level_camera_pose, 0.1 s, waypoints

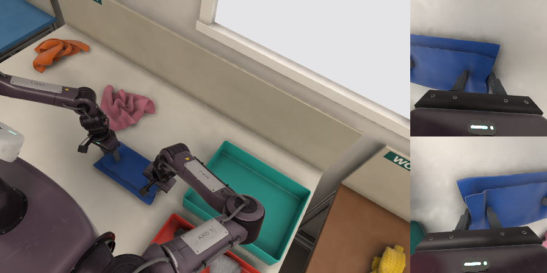R -68 1034 447, -20 97 12, -82 -23 53, 37. L -246 1033 561, 18 98 -12, -82 22 52, 49. Base. Camera 1872, 10 83 55, 99 -12 0
R483758362480597512418477553037 L438758390518598488418522552049 B500500500

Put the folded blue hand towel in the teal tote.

R483759362478597513419475552034 L440759390522597486419526552038
